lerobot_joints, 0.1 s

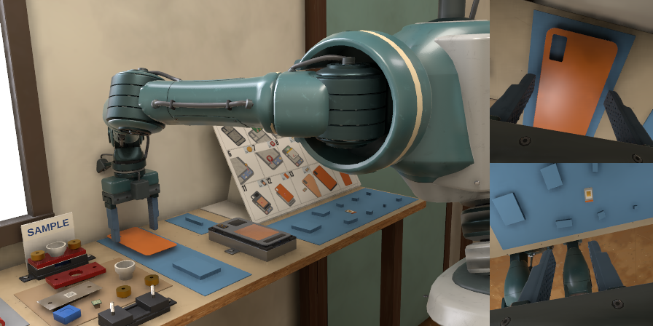R joints 101 54 -97 135 -84 87 -99, 315 -176 141, 0 0 -100, -1 -100 0, 40. L joints 91 27 -113 60 -77 71 -150, 592 226 27, 0 0 -100, -1 -100 0, 82. Torso joints 354. Base. Camera -340 779 415, 71 -67 -23, -69 -72 -4
{"right_j1.pos": 101.1, "right_j2.pos": 53.7, "right_j3.pos": -97.1, "right_j4.pos": 134.6, "right_j5.pos": -83.7, "right_j6.pos": 87.0, "right_j7.pos": -99.4, "right_grip.pos": 36, "left_j1.pos": 91.3, "left_j2.pos": 27.0, "left_j3.pos": -112.9, "left_j4.pos": 59.5, "left_j5.pos": -77.2, "left_j6.pos": 71.5, "left_j7.pos": -150.2, "left_grip.pos": 75, "t1.pos": 354.3, "forward.pos": 0.0, "left.pos": 0.0, "turn_left.pos": 0.0}

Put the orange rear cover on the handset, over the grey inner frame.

{"right_j1.pos": 101.1, "right_j2.pos": 53.8, "right_j3.pos": -97.1, "right_j4.pos": 134.6, "right_j5.pos": -83.7, "right_j6.pos": 87.0, "right_j7.pos": -99.4, "right_grip.pos": 36, "left_j1.pos": 90.6, "left_j2.pos": 26.8, "left_j3.pos": -113.0, "left_j4.pos": 58.9, "left_j5.pos": -77.4, "left_j6.pos": 70.9, "left_j7.pos": -150.5, "left_grip.pos": 75, "t1.pos": 354.3, "forward.pos": 0.0, "left.pos": -0.2, "turn_left.pos": 0.0}
